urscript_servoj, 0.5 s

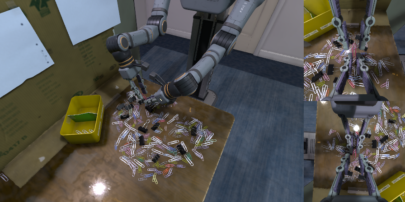R joints 39 -10 67 15 -103 -83, 598 -50 122, 0 38 -93, 100 4 2, 26. L joints 35 -9 60 36 -88 -83, 597 -14 89, 4 -69 -72, -100 -4 -2, 9. Torso joints 679. Camera 988 285 636, -54 -39 -75, -54 84 -4
servoj([0.6819, -0.1795, 1.1701, 0.2533, -1.8043, -1.4415]) # right
rq_move(193) # right
servoj([0.6076, -0.1509, 1.0480, 0.6327, -1.5418, -1.4403]) # left
rq_move(233) # left
set_torso([0.679])

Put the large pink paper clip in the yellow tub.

servoj([0.6844, -0.1795, 1.1699, 0.2535, -1.8069, -1.4400]) # right
rq_move(236) # right
rq_move(238) # left
